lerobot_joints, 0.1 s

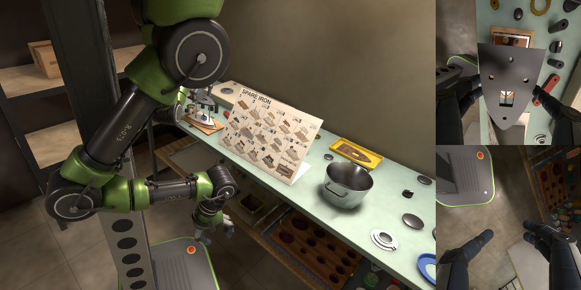R joints -3 -48 130 0 -104 1, 161 -216 42, 31 1 -95, 95 4 31, 49, tips 0 -34 146, 12 32 147, -12 32 147. L joints 60 -3 118 22 -82 150, 319 547 151, 0 -2 -100, 90 43 -1, 78, tips 0 47 145, 12 -50 147, -12 -47 147. Torso joints 717. Base. Camera -28 -694 775, 28 76 -59, 95 -31 4
{"right_j1.pos": -2.9, "right_j2.pos": -48.2, "right_j3.pos": 130.2, "right_j4.pos": 0.2, "right_j5.pos": -104.1, "right_j6.pos": 0.7, "right_grip.pos": 39, "right_thumb_x.pos": 0.0, "right_thumb_y.pos": -33.9, "right_thumb_z.pos": 145.8, "right_index_x.pos": 11.5, "right_index_y.pos": 32.5, "right_index_z.pos": 146.7, "right_middle_x.pos": -11.5, "right_middle_y.pos": 32.5, "right_middle_z.pos": 146.7, "left_j1.pos": 59.5, "left_j2.pos": -2.7, "left_j3.pos": 118.2, "left_j4.pos": 21.6, "left_j5.pos": -82.0, "left_j6.pos": 149.8, "left_grip.pos": 62, "left_thumb_x.pos": 0.0, "left_thumb_y.pos": 46.8, "left_thumb_z.pos": 145.0, "left_index_x.pos": 11.5, "left_index_y.pos": -49.6, "left_index_z.pos": 146.6, "left_middle_x.pos": -11.5, "left_middle_y.pos": -46.9, "left_middle_z.pos": 146.6, "t1.pos": 717.0, "forward.pos": 0.0, "left.pos": 0.0, "turn_left.pos": 0.0}

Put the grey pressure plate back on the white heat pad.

{"right_j1.pos": -2.7, "right_j2.pos": -48.2, "right_j3.pos": 130.1, "right_j4.pos": 0.1, "right_j5.pos": -104.0, "right_j6.pos": 0.5, "right_grip.pos": 39, "right_thumb_x.pos": 0.0, "right_thumb_y.pos": -34.2, "right_thumb_z.pos": 145.9, "right_index_x.pos": 11.5, "right_index_y.pos": 32.8, "right_index_z.pos": 146.7, "right_middle_x.pos": -11.5, "right_middle_y.pos": 32.8, "right_middle_z.pos": 146.7, "left_j1.pos": 59.6, "left_j2.pos": -2.9, "left_j3.pos": 117.8, "left_j4.pos": 21.7, "left_j5.pos": -81.4, "left_j6.pos": 149.5, "left_grip.pos": 50, "left_thumb_x.pos": 0.0, "left_thumb_y.pos": 16.0, "left_thumb_z.pos": 139.3, "left_index_x.pos": 11.5, "left_index_y.pos": -22.5, "left_index_z.pos": 144.5, "left_middle_x.pos": -11.5, "left_middle_y.pos": -19.9, "left_middle_z.pos": 143.5, "t1.pos": 717.1, "forward.pos": -0.1, "left.pos": 0.1, "turn_left.pos": 0.0}
